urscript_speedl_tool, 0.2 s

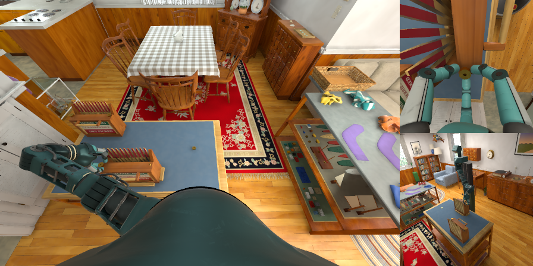R -474 627 270, 0 100 6, -51 5 -86, 26, tips 0 -25 152, 16 10 152, -17 10 153. Base. Camera 1692, 0 81 59, 100 0 0

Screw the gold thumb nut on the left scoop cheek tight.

speedl(in_tool([0.000, 0.000, 0.000, -0.01, 0.01, -1.95]), a=5)
rq_move(214)
set_thumb([0.000, 0.007, 0.000])
set_index([0.010, 0.003, 0.000])
set_middle([-0.007, 0.002, -0.003])
set_base([0.000, 0.000, 0.00])
